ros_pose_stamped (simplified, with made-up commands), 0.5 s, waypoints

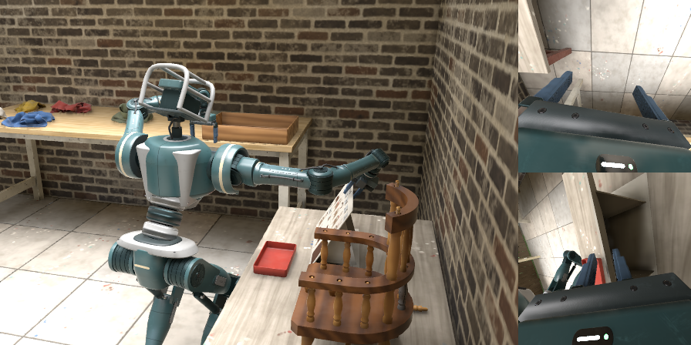R 379 -575 254, 21 53 -82, 20 -85 -49, 30. L 501 165 369, 0 0 -100, 0 100 0, 110. Base. Camera -1457 -996 965, 86 39 -32, 41 -91 0
right_pose: {position: {x: 0.3790, y: -0.5745, z: 0.2541}, orientation: {x: -0.952, y: -0.070, z: -0.131, w: 0.269}}
right_gripper: {position: 0.0297}
left_pose: {position: {x: 0.5005, y: 0.1653, z: 0.3694}, orientation: {x: 0.000, y: -1.000, z: 0.000, w: 0.000}}
left_gripper: {position: 0.1100}
base: {forward: 0.0000, left: 0.0000, turn_left: 0.000}

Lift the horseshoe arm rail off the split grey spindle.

right_pose: {position: {x: 0.4234, y: -0.5491, z: 0.3245}, orientation: {x: -0.912, y: -0.218, z: -0.287, w: 0.194}}
right_gripper: {position: 0.0397}
left_pose: {position: {x: 0.5006, y: 0.1655, z: 0.3696}, orientation: {x: 0.000, y: -1.000, z: 0.000, w: 0.000}}
